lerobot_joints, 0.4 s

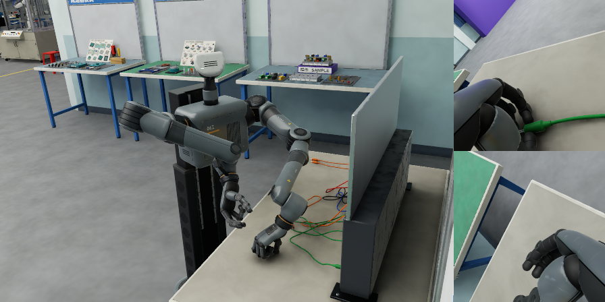R joints 120 79 -122 128 -126 66 60, 546 -241 204, 97 5 -24, -17 -55 -82, 36, tips 17 21 123, 26 73 125, 6 73 125, -13 41 67. L joints 75 14 -77 62 111 -58 -61, 543 -147 -2, 0 1 -100, 35 94 1, 2, tips 18 -31 107, 25 -57 108, 6 -43 75, -13 -40 67. Torso joints 662. Base. Camera 1465 -947 921, -75 54 -39, 60 80 -6
{"right_j1.pos": 120.2, "right_j2.pos": 78.7, "right_j3.pos": -122.3, "right_j4.pos": 128.2, "right_j5.pos": -125.6, "right_j6.pos": 66.3, "right_j7.pos": 60.4, "right_grip.pos": 37, "right_thumb_x.pos": 16.9, "right_thumb_y.pos": 20.8, "right_thumb_z.pos": 123.3, "right_index_x.pos": 25.9, "right_index_y.pos": 73.1, "right_index_z.pos": 124.5, "right_middle_x.pos": 5.6, "right_middle_y.pos": 73.1, "right_middle_z.pos": 124.6, "right_ring_x.pos": -13.1, "right_ring_y.pos": 40.5, "right_ring_z.pos": 67.1, "left_j1.pos": 75.3, "left_j2.pos": 14.0, "left_j3.pos": -77.1, "left_j4.pos": 61.6, "left_j5.pos": 110.5, "left_j6.pos": -57.7, "left_j7.pos": -60.9, "left_grip.pos": 2, "left_thumb_x.pos": 17.7, "left_thumb_y.pos": -31.5, "left_thumb_z.pos": 106.7, "left_index_x.pos": 24.9, "left_index_y.pos": -57.3, "left_index_z.pos": 107.9, "left_middle_x.pos": 5.6, "left_middle_y.pos": -43.5, "left_middle_z.pos": 74.8, "left_ring_x.pos": -13.1, "left_ring_y.pos": -40.5, "left_ring_z.pos": 66.6, "t1.pos": 662.1, "forward.pos": 0.0, "left.pos": 0.0, "turn_left.pos": 0.0}

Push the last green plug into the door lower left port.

{"right_j1.pos": 119.4, "right_j2.pos": 76.0, "right_j3.pos": -120.4, "right_j4.pos": 129.2, "right_j5.pos": -125.6, "right_j6.pos": 66.7, "right_j7.pos": 63.3, "right_grip.pos": 37, "right_thumb_x.pos": 16.8, "right_thumb_y.pos": 20.3, "right_thumb_z.pos": 123.8, "right_index_x.pos": 25.8, "right_index_y.pos": 73.1, "right_index_z.pos": 124.3, "right_middle_x.pos": 5.6, "right_middle_y.pos": 72.8, "right_middle_z.pos": 124.5, "right_ring_x.pos": -13.1, "right_ring_y.pos": 40.5, "right_ring_z.pos": 67.3, "left_j1.pos": 76.7, "left_j2.pos": 15.5, "left_j3.pos": -78.2, "left_j4.pos": 63.5, "left_j5.pos": 112.0, "left_j6.pos": -57.0, "left_j7.pos": -59.7, "left_grip.pos": 0, "left_thumb_x.pos": 18.7, "left_thumb_y.pos": -39.5, "left_thumb_z.pos": 103.7, "left_index_x.pos": 24.8, "left_index_y.pos": -49.1, "left_index_z.pos": 104.8, "left_middle_x.pos": 5.6, "left_middle_y.pos": -43.5, "left_middle_z.pos": 69.5, "left_ring_x.pos": -13.2, "left_ring_y.pos": -40.5, "left_ring_z.pos": 61.3, "t1.pos": 662.0, "forward.pos": 0.0, "left.pos": 0.0, "turn_left.pos": 0.0}
